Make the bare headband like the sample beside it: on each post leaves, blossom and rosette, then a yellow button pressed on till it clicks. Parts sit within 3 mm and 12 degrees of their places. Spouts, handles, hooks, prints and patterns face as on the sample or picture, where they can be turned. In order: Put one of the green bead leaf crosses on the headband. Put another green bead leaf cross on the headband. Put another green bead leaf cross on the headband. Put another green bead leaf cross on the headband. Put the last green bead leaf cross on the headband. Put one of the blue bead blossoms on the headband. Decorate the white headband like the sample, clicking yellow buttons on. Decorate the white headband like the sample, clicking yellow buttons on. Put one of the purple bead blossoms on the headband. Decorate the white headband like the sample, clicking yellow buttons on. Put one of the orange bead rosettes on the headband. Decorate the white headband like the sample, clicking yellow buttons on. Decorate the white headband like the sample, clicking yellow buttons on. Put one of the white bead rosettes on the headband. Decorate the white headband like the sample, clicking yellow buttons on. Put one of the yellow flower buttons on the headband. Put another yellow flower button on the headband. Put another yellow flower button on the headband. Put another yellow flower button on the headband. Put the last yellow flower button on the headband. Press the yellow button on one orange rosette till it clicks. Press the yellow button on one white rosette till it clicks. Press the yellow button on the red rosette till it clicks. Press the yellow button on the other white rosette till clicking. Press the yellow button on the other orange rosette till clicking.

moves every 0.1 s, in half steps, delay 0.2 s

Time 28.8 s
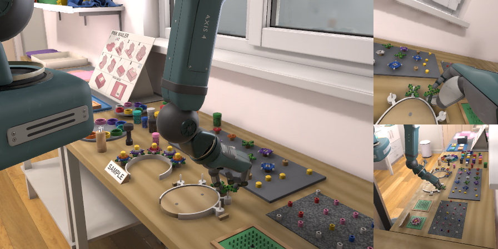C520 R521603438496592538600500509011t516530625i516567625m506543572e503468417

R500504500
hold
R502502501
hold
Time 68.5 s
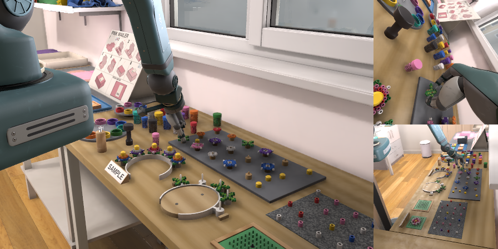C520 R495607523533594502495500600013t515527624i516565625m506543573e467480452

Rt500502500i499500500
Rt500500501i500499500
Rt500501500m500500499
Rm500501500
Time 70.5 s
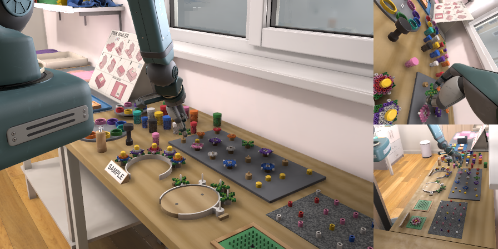C520 R497599513533594501499500600011t515528624i516564625m506543572e467471448

R522500393499514502500
R524500392497514500500
R524500392498516499500
R522502393500516500500
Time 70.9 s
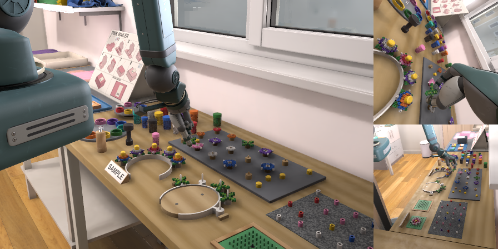C520 R501598492533594498508500600011t515528624i516564625m506543572e472463442

R522502393500518500500
R523506399497518500500
R522510409498516499500
R517518433498512499500
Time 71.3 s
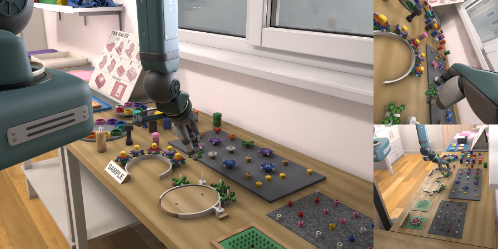C520 R504598470533594494520499598011t515528624i516564625m506543572e478460436

R511522459500508500500
R506516481
hold
hold
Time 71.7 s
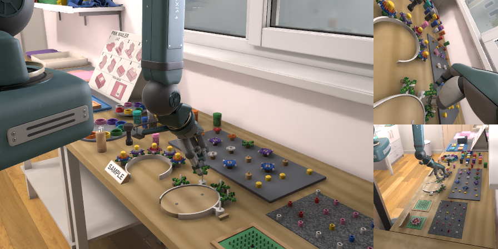C520 R507602458532594491527500596011t515528624i516564625m506543572e485462433

R501500498
hold
hold
R500500500500500500500
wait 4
R500502500
R499504502
R499504502
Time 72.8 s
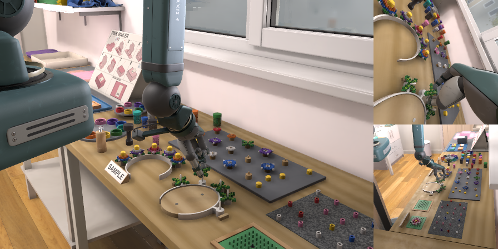C520 R507602458532594491527500596011t515528624i516564625m506543572e486463433

hold
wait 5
R500502500
R500504500
R500506500
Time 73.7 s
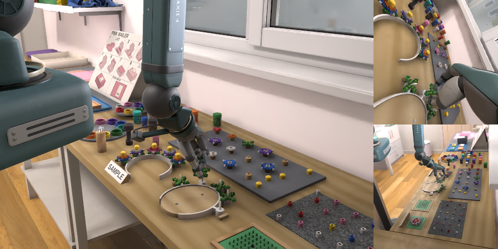C520 R507603458532594491527500596011t515528624i516564625m506543572e486464433

hold
R500502500
hold
hold
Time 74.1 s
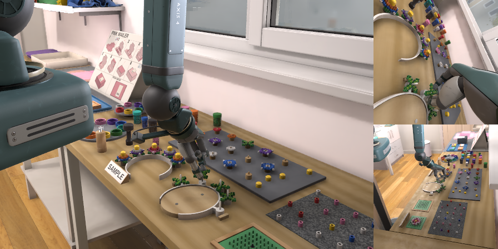C520 R507604458532594491527500596011t515528624i516564625m506543572e486465434

hold
R500506500
R500510500
R500512500
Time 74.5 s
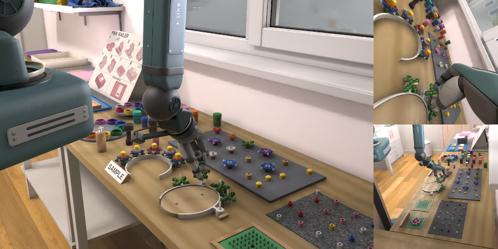C520 R507604458532594491527500596011t515528624i516564625m506543572e486465434

R500510500
R500506500500504503500
R503502500502508507500
R503500500502512510500
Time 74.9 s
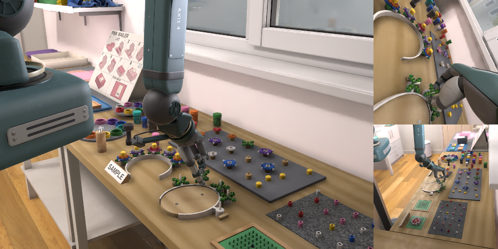C520 R507606458532594491527500596011t515528624i516564625m506543572e487467435

R503500500504514511500
R503498500504512508500
R501498498502510507500
R500500500502506504500
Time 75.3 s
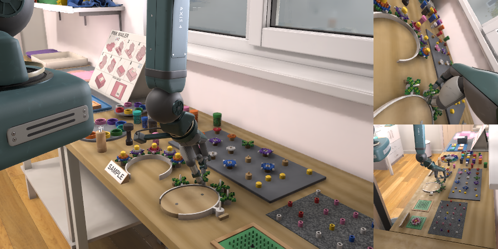C520 R507606458525596490536500593011t515528624i516564625m506543572e487466434

Ri500501500m500500502
hold
hold
Ri499500500
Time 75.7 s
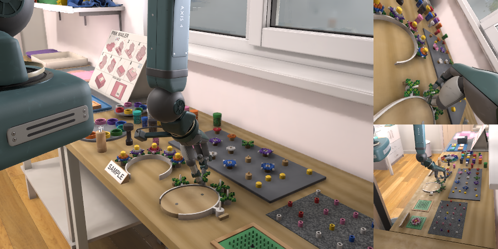C520 R507606458522597491539500592011t515528624i516565625m506543573e487466434

hold
hold
hold
hold
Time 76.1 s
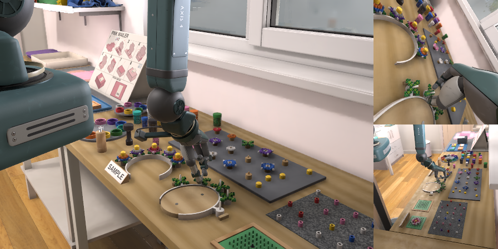C520 R507606458522597491539500592011t515528624i515565625m506543574e487466434

hold
hold
hold
hold
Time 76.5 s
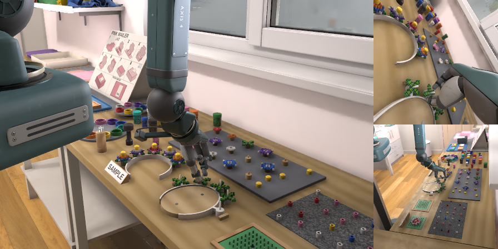C520 R507606458522597491539500592011t515528624i515565625m506543574e487466434

hold
hold
R500484500t500494500i500506500
R502470501
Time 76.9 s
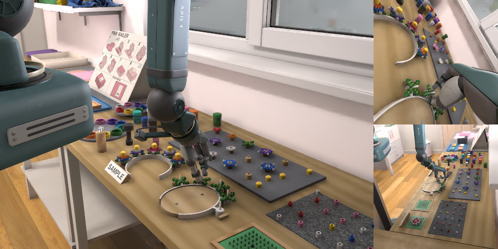C520 R507606458522597491539500592011t515528624i515565625m506543574e487466434

R510464513498498499500
R520466532500496497500
R539476559500492494500
R551486580498488493500
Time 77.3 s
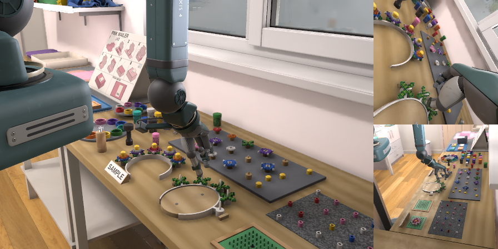C520 R508601460523597491538500593019t515523624i515571625m506543574e486462432

R559494592498488493500
R559498594498488493500
R557500593498488493500
R559500592499488492500
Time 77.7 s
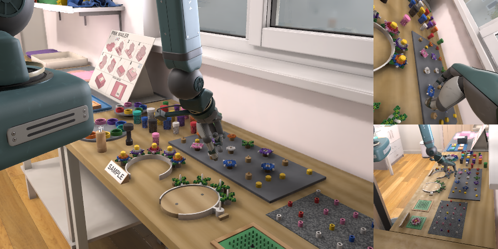C520 R519598476528596491531500595020t515523624i515571625m506543574e484461433

R559500592499488492500
R559502592499490492500
R557506593499490492500
R554514588499490492500
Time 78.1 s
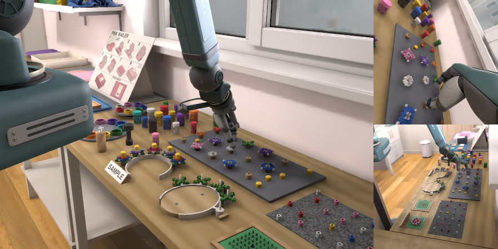C520 R532598495534594492523500597020t515523624i515571625m506543574e485469437

R541526566500492494500
R525538542501494496500
R510538519
R502530507
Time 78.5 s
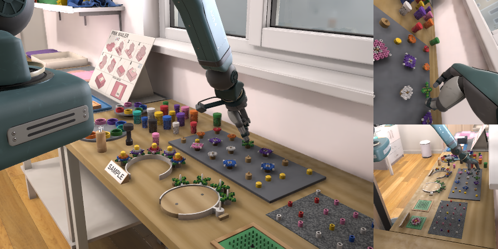C520 R542602510538592493517501599020t515523624i515571625m506543574e487482441

hold
R500504500500500500500
hold
hold
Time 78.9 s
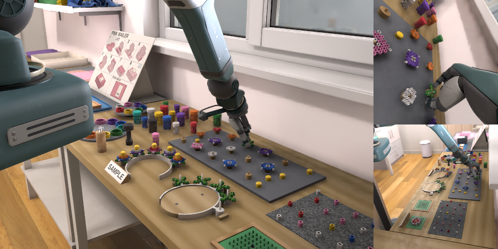C520 R543607512539592493516500599020t515523624i515571625m506543574e488489442

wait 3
Rt500503500i500498500
R498500499i500497500m500500498
Rt500502500i500498500m500501500
Rt500503499i500497499m500500499
Rt500502500m500500501
Rt500502500i500497500m500500499
Rt500501500m500500498
Ri500499500
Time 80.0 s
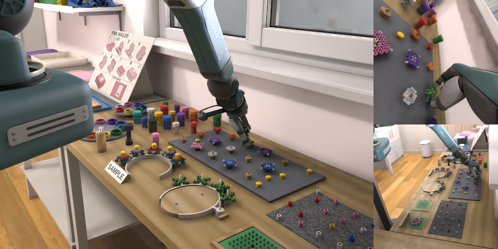C520 R543607512539592493516500599014t515527624i515567625m506543574e488489442

Rt500502500i500499500m500500501
Rt500499500i500501500
Ri500501500m500500502
Rt499500500i500499500
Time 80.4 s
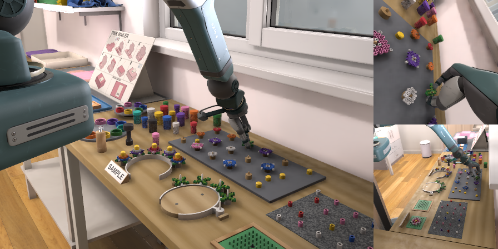C520 R543607512539592493516500599012t516528624i515566625m507543572e488489442

Rt500499500i500501500
Rt500501500i500499500
Rm500500499
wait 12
Rt500501500m500500499
Ri500499500
hold
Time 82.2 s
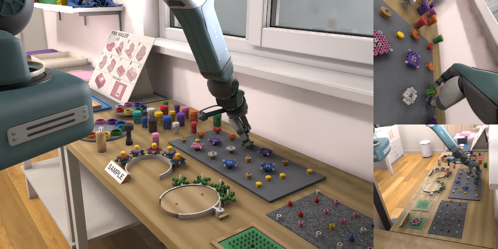C520 R543607512539592493516500599012t515528624i516566625m507543573e488489442

hold
Rt500501500
Ri500499500
hold
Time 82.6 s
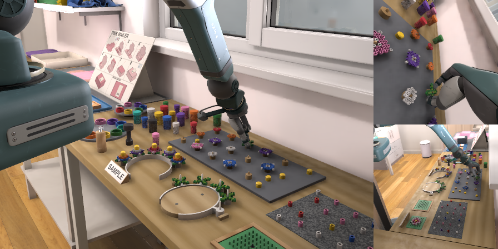C520 R543607512539592493516500599011t515528624i516566625m507543572e488489442

Rt500501500
hold
hold
hold
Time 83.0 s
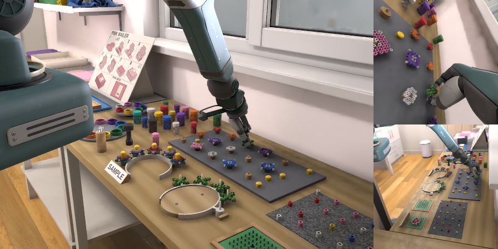C520 R543607512539592493516500599011t515529624i516565625m507543572e488489442

hold
hold
hold
hold
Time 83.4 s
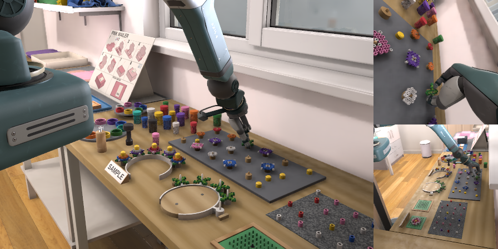C520 R543607512539592493516500599010t515529624i516565625m507543572e488489442

hold
hold
hold
Rt500498500i500501500m500500501
Rt500496500i500503500m500500502
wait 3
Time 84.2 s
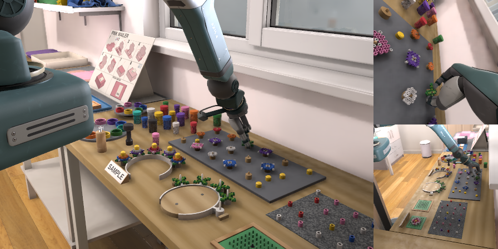C520 R543607512539592493516500599013t515527624i516567625m507543573e488489442

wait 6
R500502500t500503500i500498500
Rm500500499
Rt500502500m499500500
Rt500499500i499500500m500500501
